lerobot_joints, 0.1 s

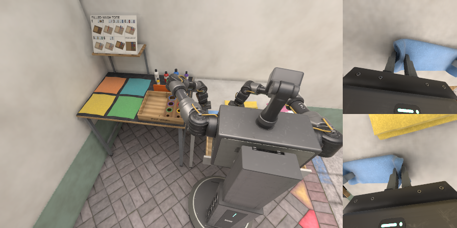R joints 81 -2 -106 61 -61 7 -32, 562 29 809, -3 22 -97, 13 -97 -22, 9. L joints 87 35 -118 93 -49 2 -26, 533 234 799, 3 -22 -97, 12 -97 22, 22. Torso joints 743. Base. Camera -435 239 1855, 64 20 -74, 23 -97 -6
{"right_j1.pos": 81.0, "right_j2.pos": -2.2, "right_j3.pos": -106.2, "right_j4.pos": 61.2, "right_j5.pos": -61.1, "right_j6.pos": 6.7, "right_j7.pos": -32.2, "right_grip.pos": 8, "left_j1.pos": 86.7, "left_j2.pos": 34.7, "left_j3.pos": -118.1, "left_j4.pos": 92.5, "left_j5.pos": -48.5, "left_j6.pos": 1.6, "left_j7.pos": -25.5, "left_grip.pos": 20, "t1.pos": 743.4, "forward.pos": 0.0, "left.pos": 0.0, "turn_left.pos": 0.0}

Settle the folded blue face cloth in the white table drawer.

{"right_j1.pos": 81.0, "right_j2.pos": -2.2, "right_j3.pos": -106.2, "right_j4.pos": 61.1, "right_j5.pos": -61.1, "right_j6.pos": 6.8, "right_j7.pos": -32.3, "right_grip.pos": 5, "left_j1.pos": 86.4, "left_j2.pos": 34.2, "left_j3.pos": -117.9, "left_j4.pos": 92.4, "left_j5.pos": -48.6, "left_j6.pos": 1.4, "left_j7.pos": -25.2, "left_grip.pos": 14, "t1.pos": 743.3, "forward.pos": 0.0, "left.pos": 0.0, "turn_left.pos": 0.0}
